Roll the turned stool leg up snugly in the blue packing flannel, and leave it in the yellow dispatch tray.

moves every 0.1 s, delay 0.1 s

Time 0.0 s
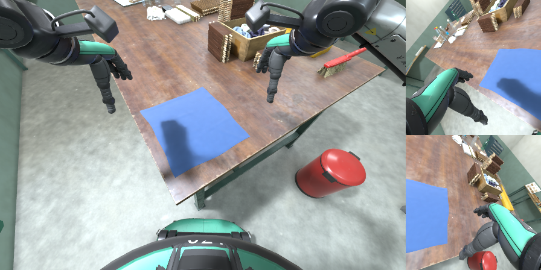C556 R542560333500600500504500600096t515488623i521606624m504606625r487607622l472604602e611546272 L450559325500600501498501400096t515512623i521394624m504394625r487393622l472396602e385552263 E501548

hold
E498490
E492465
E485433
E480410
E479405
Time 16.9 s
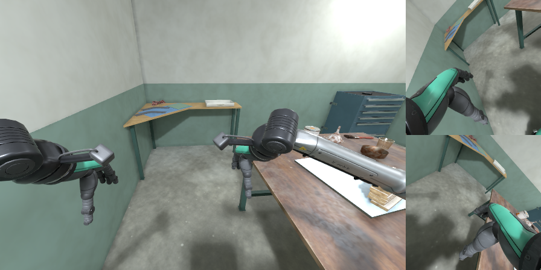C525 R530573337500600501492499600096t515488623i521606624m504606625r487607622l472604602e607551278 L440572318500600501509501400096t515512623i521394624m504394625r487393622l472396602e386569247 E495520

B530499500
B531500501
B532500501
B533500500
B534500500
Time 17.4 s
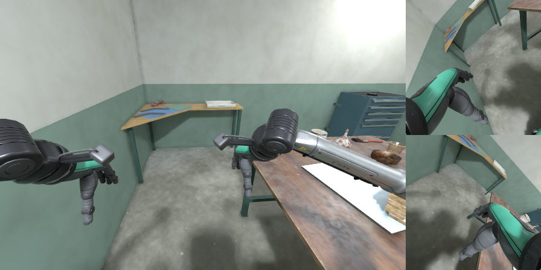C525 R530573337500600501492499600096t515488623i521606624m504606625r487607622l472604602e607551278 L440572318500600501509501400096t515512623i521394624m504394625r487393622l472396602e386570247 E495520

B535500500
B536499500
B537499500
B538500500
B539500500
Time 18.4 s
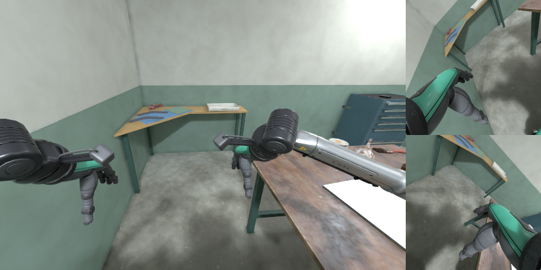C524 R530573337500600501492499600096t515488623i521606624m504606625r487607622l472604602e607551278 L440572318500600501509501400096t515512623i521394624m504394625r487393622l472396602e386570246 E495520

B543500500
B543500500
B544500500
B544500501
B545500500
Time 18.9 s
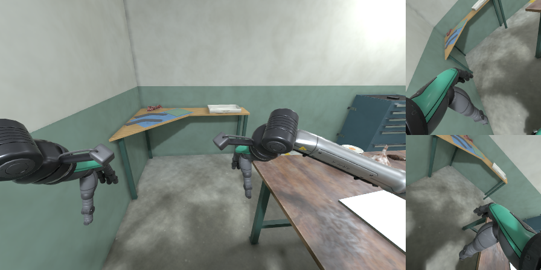C524 R530573337500600501492499600096t515488623i521606624m504606625r487607622l472604602e607551278 L440572318500600501509501400096t515512623i521394624m504394625r487393622l472396602e386570246 E495520

B545499500
B545499500
B545500501
B546500500
B546500500
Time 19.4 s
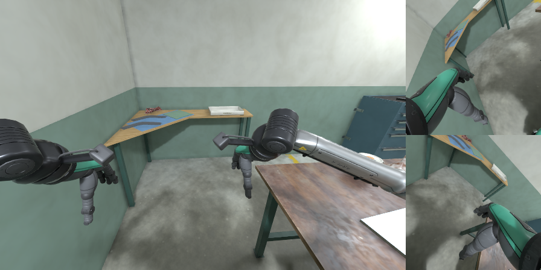C525 R530573337500600501492499600096t515488623i521606624m504606625r487607622l472604602e607551278 L440572318500600501509501400096t515512623i521394624m504394625r487393622l472396602e386570246 E495520

B546500500
B547500500
B547499500
B546499501
B546500501
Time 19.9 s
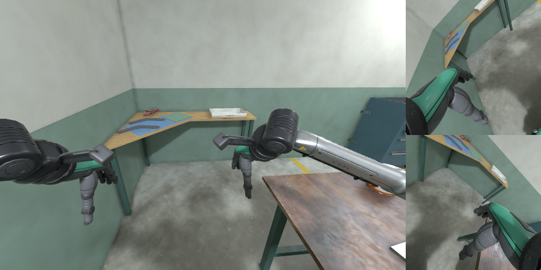C525 R530573337500600501492499600096t515488623i521606624m504606625r487607622l472604602e607551277 L440572318500600501509501400096t515512623i521394624m504394625r487393622l472396602e386569246 E495520

B547500500
B546499500
B546499500
B546500500
B546500500
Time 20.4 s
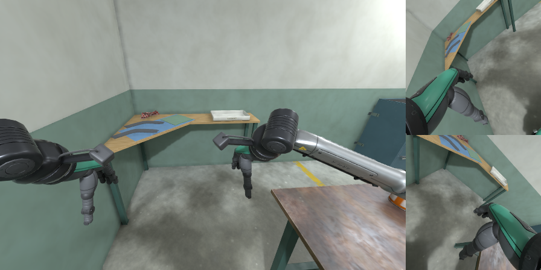C525 R530573337500600501492499600096t515488623i521606624m504606625r487607622l472604602e607551277 L440572318500600501509501400096t515512623i521394624m504394625r487393622l472396602e386569246 E495520

B545500501
B545500501
B545500500
B544499500
B544499500
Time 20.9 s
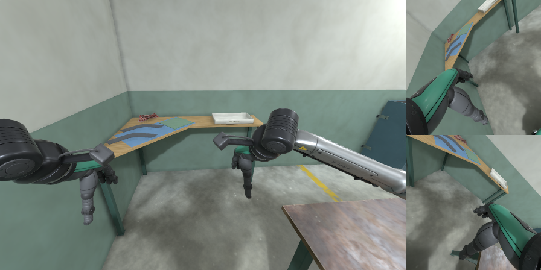C525 R530573337500600501492499600096t515488623i521606624m504606625r487607622l472604602e607551278 L440572318500600501509501400096t515512623i521394624m504394625r487393622l472396602e386570246 E495520

B543500500
B543500500
B542500500
B541500500
B541500501
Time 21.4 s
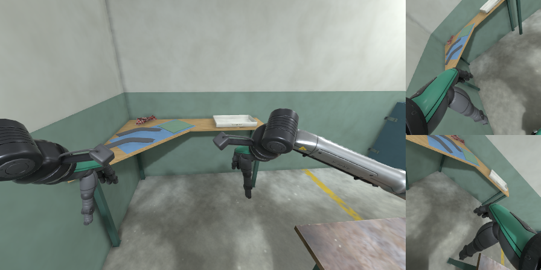C525 R530573337500600501492499600096t515488623i521606624m504606625r487607622l472604602e607551278 L440572318500600501509501400096t515512623i521394624m504394625r487393622l472396602e386569246 E495520

B540499501
B539499500
B539500500
B538500500
B537500500
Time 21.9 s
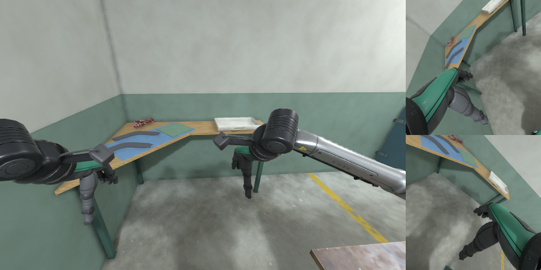C525 R530573337500600501492499600096t515488623i521606624m504606625r487607622l472604602e607551278 L440572318500600501509501400096t515512623i521394624m504394625r487393622l472396602e386570246 E495520

B536500500
B535500500
B534499500
B533499500
B532500501
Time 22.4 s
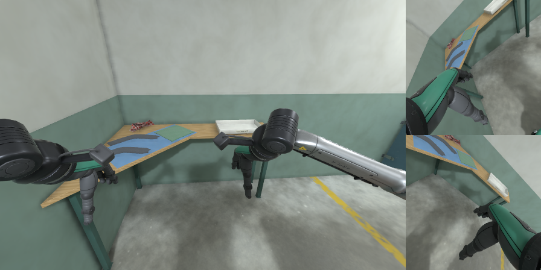C525 R530573337500600501492499600096t515488623i521606624m504606625r487607622l472604602e607551278 L440572318500600501509501400096t515512623i521394624m504394625r487393622l472396602e386569247 E495520

B531500501
B530500500
B529500500
B528500500
B527500500
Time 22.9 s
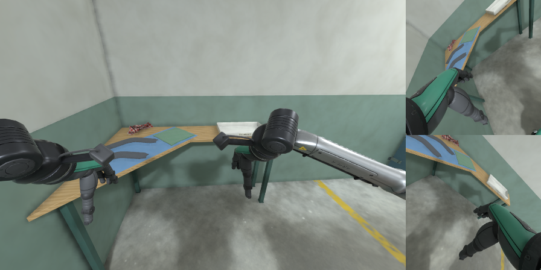C525 R530573337500600501492499600096t515488623i521606624m504606625r487607622l472604602e607551278 L440572318500600501509501400096t515512623i521394624m504394625r487393622l472396602e386569247 E495520

B525500500
B524499500
B523499500
B522500500
B520500500
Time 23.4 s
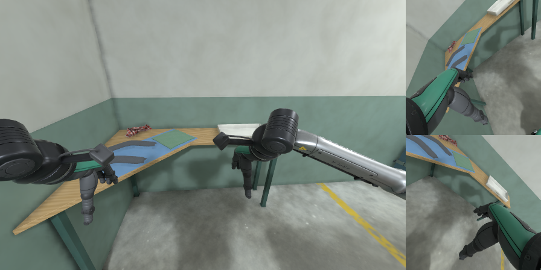C525 R530573337500600501492499600096t515488623i521606624m504606625r487607622l472604602e607551279 L440572318500600501509501400096t515512623i521394624m504394625r487393622l472396602e386569247 E495520

B519500500
B518500500
B516500500
B515500500
B514500500
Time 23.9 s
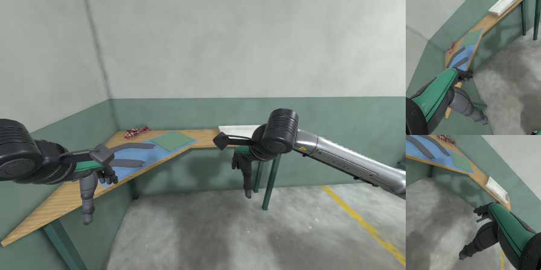C525 R530573337500600500492500600096t515488623i521606624m504606625r487607622l472604602e607551279 L440572318500600501509501400096t515512623i521394624m504394625r487393622l472396602e386569247 E495520

B512500500
B511500501
B510500500
B508500500
B506500500
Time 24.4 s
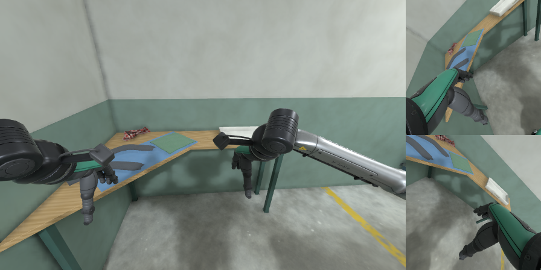C525 R530573337500600501492499600096t515488623i521606624m504606625r487607622l472604602e607551280 L440572318500600501509501400096t515512623i521394624m504394625r487393622l472396602e386569248 E495520

B505500500
B504500500
hold
hold
B502500498
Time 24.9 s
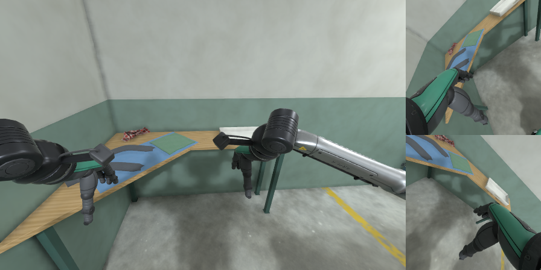C525 R530573337500600500492500600096t515488623i521606624m504606625r487607622l472604602e607551280 L440572318500600501509501400096t515512623i521394624m504394625r487393622l472396602e386569248 E495520

B505501496
B508502493
B512502489
B515502486
B518503484
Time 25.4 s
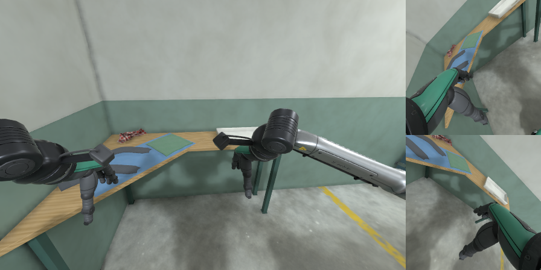C524 R530573337500600501492499600096t515488623i521606624m504606625r487607622l472604602e607551280 L440572318500600501509501400096t515512623i521394624m504394625r487393622l472396602e386570247 E495520

B521504481
B525505478
B528505475
B530505473
B532505470
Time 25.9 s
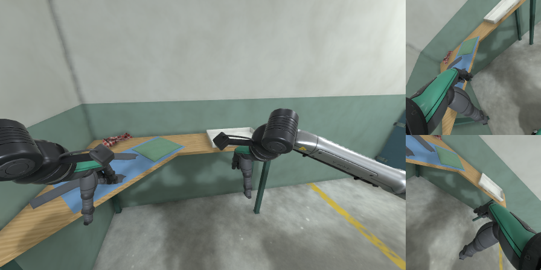C524 R530573337500600501492499600096t515488623i521606624m504606625r487607622l472604602e607551280 L440572318500600501509501400096t515512623i521394624m504394625r487393622l472396602e386570246 E495520

B535506468
B537506467
B539506465
B541507463
B542507462
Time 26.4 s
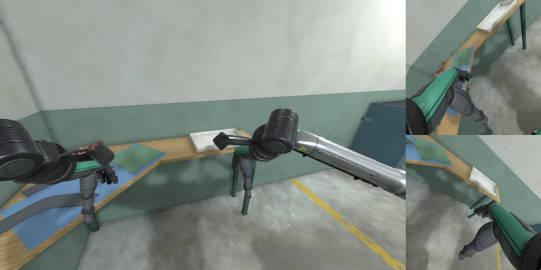C524 R530573337500600501492499600096t515488623i521606624m504606625r487607622l472604602e607551280 L440572318500600501509501400096t515512623i521394624m504394625r487393622l472396602e386570245 E495520

B543507461
B544507461
B544507460
B544507460
B544507460
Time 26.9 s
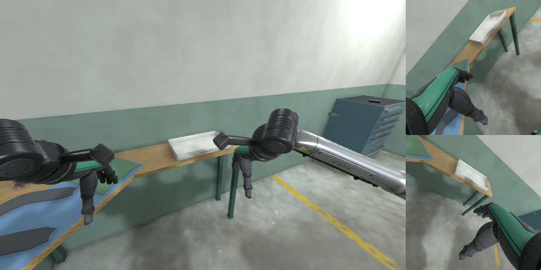C525 R530573337500600501492499600096t515488623i521606624m504606625r487607622l472604602e607551279 L440572318500600501509501400096t515512623i521394624m504394625r487393622l472396602e386569244 E495520

B544507460
B544507460
B543507461
B542507463
B540507464
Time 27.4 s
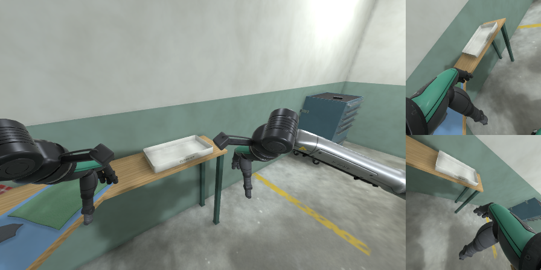C525 R530573337500600501492499600096t515488623i521606624m504606625r487607622l472604602e607551279 L440572318500600501509501400096t515512623i521394624m504394625r487393622l472396602e386569244 E495520

B538506465
B537506467
B535506469
B532506471
B530505473
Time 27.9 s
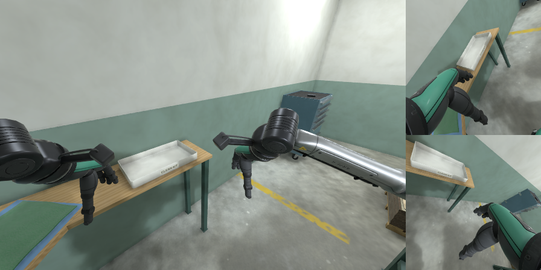C525 R530573337500600500492500600096t515488623i521606624m504606625r487607622l472604602e607551279 L440572318500600501509501400096t515512623i521394624m504394625r487393622l472396602e386569245 E495520

B527505475
B524504478
B521503481
B518503484
B514503487
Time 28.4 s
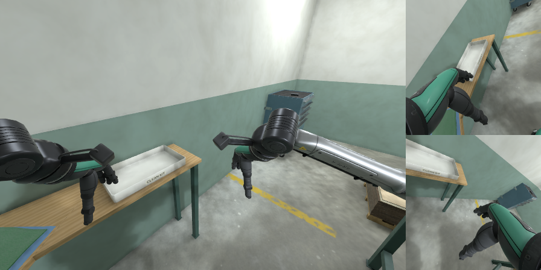C525 R530573337500600500492500600096t515488623i521606624m504606625r487607622l472604602e607551279 L440572318500600501509501400096t515512623i521394624m504394625r487393622l472396602e386569246 E495520

B511502490
B508502493
B505501496
hold
hold
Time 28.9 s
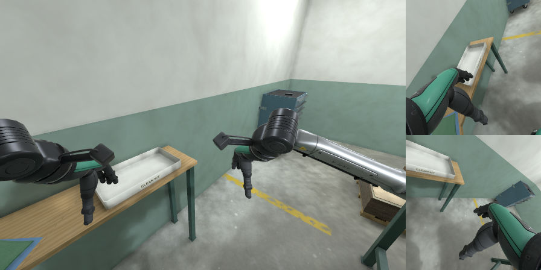C525 R530573337500600501492500600096t515488623i521606624m504606625r487607622l472604602e607551280 L440572318500600501509501400096t515512623i521394624m504394625r487393622l472396602e386569248 E495520

hold
hold
hold
hold
hold
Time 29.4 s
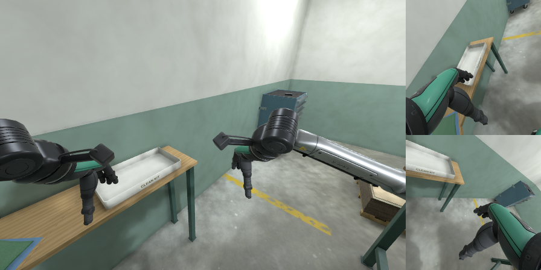C525 R530573337500600501492499600096t515488623i521606624m504606625r487607622l472604602e607551280 L440572318500600501509501400096t515512623i521394624m504394625r487393622l472396602e386569248 E495520

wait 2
B501500499
B503499498
B505498498
B507498497
B509498496
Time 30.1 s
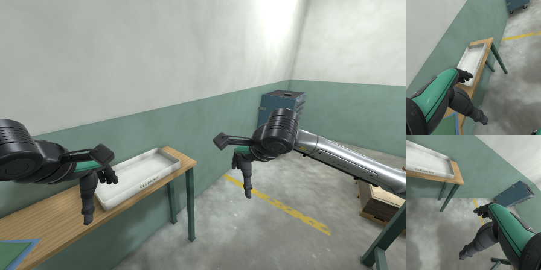C524 R530573337500600501492499600096t515488623i521606624m504606625r487607622l472604602e607551280 L440572318500600501509501400096t515512623i521394624m504394625r487393622l472396602e386570249 E495520

B510497495
B512497495
B514496494
B515496493
B516495492
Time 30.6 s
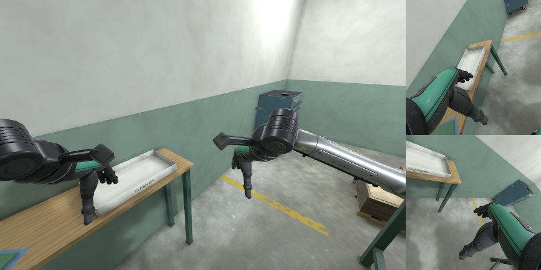C524 R530573337500600501492499600096t515488623i521606624m504606625r487607622l472604602e607551280 L440572318500600501509501400096t515512623i521394624m504394625r487393622l472396602e386570249 E495520

B519495491
B521494490
B522494490
B523493489
B524493488
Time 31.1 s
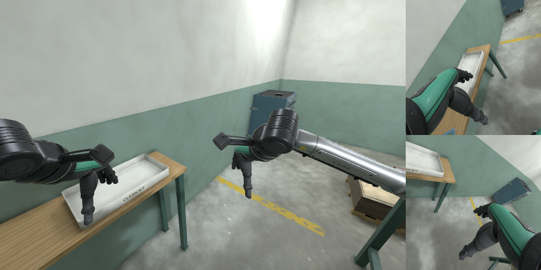C525 R530573337500600501492499600096t515488623i521606624m504606625r487607622l472604602e607551280 L440572318500600501509501400096t515512623i521394624m504394625r487393622l472396602e386569248 E495520

B526492488
B528492487
B529491486
B530491485
B532491485
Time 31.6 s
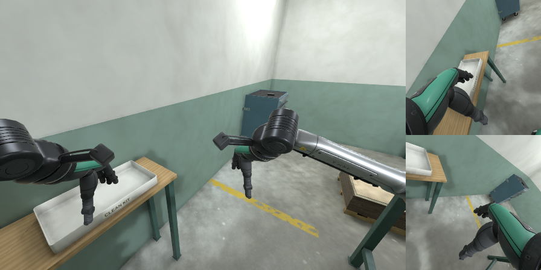C525 R530573337500600501492499600096t515488623i521606624m504606625r487607622l472604602e607551280 L440572318500600501509501400096t515512623i521394624m504394625r487393622l472396602e386570248 E495520

B533491485
B534490484
B535489483
B536489483
B537489483
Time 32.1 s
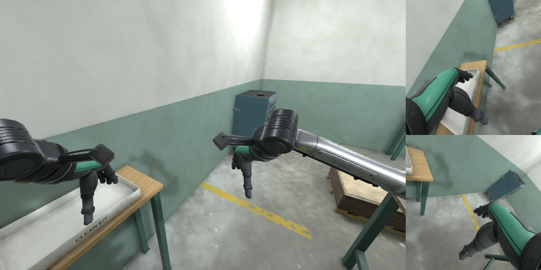C524 R530573337500600501492499600096t515488623i521606624m504606625r487607622l472604602e607551280 L440572318500600501509501400096t515512623i521394624m504394625r487393622l472396602e386570248 E495520

B539489482
B540488481
B540488481
B541488480
B542487480
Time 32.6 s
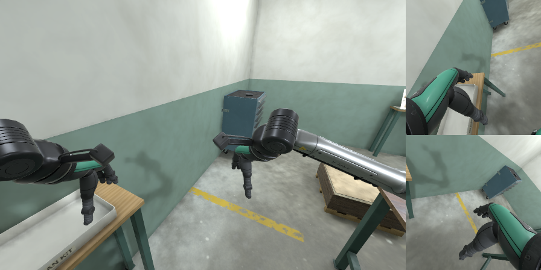C525 R530573337500600501492499600096t515488623i521606624m504606625r487607622l472604602e607551280 L440572318500600501509501400096t515512623i521394624m504394625r487393622l472396602e386569248 E495520

B542487480
B543487480
B544487479
B544487479
B544487479
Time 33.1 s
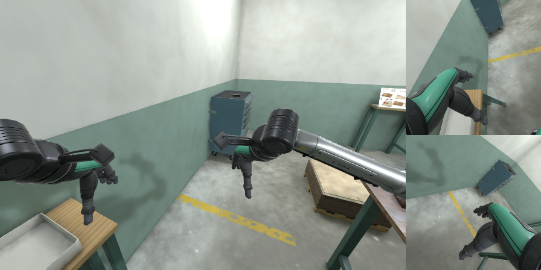C524 R530573337500600501492499600096t515488623i521606624m504606625r487607622l472604602e607551280 L440572318500600501509501400096t515512623i521394624m504394625r487393622l472396602e386570248 E495520

B545486479
B545486478
B545486478
B546486478
B546487479
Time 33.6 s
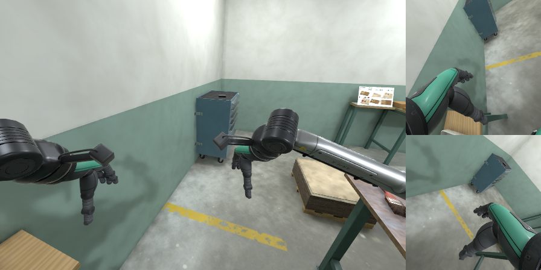C525 R530573337500600501492499600096t515488623i521606624m504606625r487607622l472604602e607551280 L440572318500600501509501400096t515512623i521394624m504394625r487393622l472396602e386569248 E495520

B546487479
B546486478
B546486478
B545486478
B545486479
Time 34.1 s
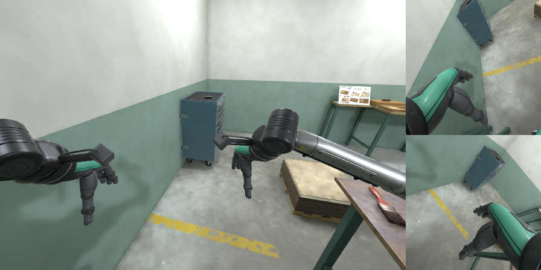C525 R530573337500600501492499600096t515488623i521606624m504606625r487607622l472604602e607551280 L440572318500600501509501400096t515512623i521394624m504394625r487393622l472396602e386569248 E495520

B545487479
B545487479
B544487479
B544487479
B543487479
